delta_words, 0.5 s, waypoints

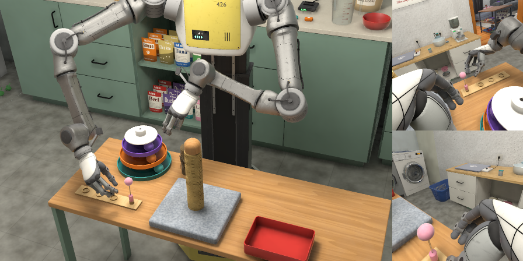R -342 1181 1395, 60 80 0, 0 0 -100, 27, tips 15 29 134, 25 73 135, 7 72 135, -11 43 72. L -137 1057 1579, -31 95 11, 41 3 91, 46, tips 14 -20 134, 26 -82 136, 7 -82 135, -11 -43 71. Camera 1988, -2 56 83, 100 4 0

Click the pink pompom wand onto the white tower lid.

R right 1 near 1 tipaway 0 open 1t500500500i500500500m500500500r500500500 L right 98 up 1 near 38 ccw 12 open 1t500500500i500500500m500500500r500500500
